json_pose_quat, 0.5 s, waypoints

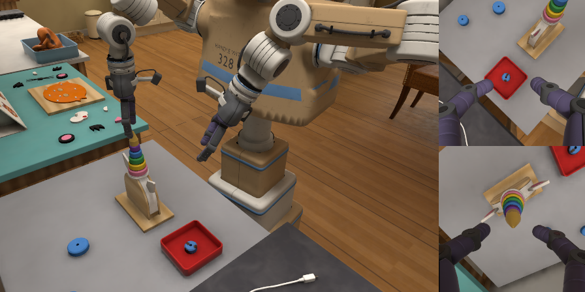R 440 -91 281, -1 -1 -100, 69 73 -1, 49, tips 0 -34 146, 0 32 147. L 420 139 306, 29 -41 -87, -81 -58 0, 43, tips 0 30 146, 0 -30 146. Base. Camera 858 548 704, -64 -54 -55, -65 76 1
{"right": {"position": [0.440, -0.091, 0.281], "rotation": [0.004, -0.370, -0.929, 0.005], "gripper": 0.049, "thumb": [0.000, -0.034, 0.146], "index": [0.000, 0.032, 0.147]}, "left": {"position": [0.420, 0.139, 0.306], "rotation": [0.119, 0.860, -0.440, 0.228], "gripper": 0.043, "thumb": [0.000, 0.030, 0.146], "index": [0.000, -0.030, 0.146]}, "base": [0.000, 0.000, 0.000]}

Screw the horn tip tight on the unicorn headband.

{"right": {"position": [0.441, -0.091, 0.245], "rotation": [0.002, -0.370, -0.929, 0.002], "gripper": 0.050, "index": [0.000, 0.033, 0.147]}, "left": {"index": [0.000, -0.031, 0.146]}}
